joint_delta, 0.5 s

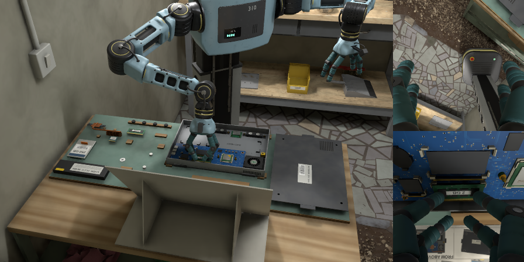R joints 68 69 -90 121 46 -77 5, 469 -310 57, 34 -23 -91, 56 83 0, 36, tips 18 -26 131, 19 27 131, -19 15 129, -19 -15 129. L joints 96 71 -86 121 -84 97 -39, 415 269 219, 0 0 -100, 0 -100 0, 112, tips 19 66 131, 19 -66 131, -19 -66 131, -19 66 131. Torso joints 738. Base. Camera 1407 -665 925, -75 27 -60, 36 93 -3

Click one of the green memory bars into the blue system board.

R484489492480484517505485t501510498i500485496m500496499r500504498 L500496499495500500499500 B500500500
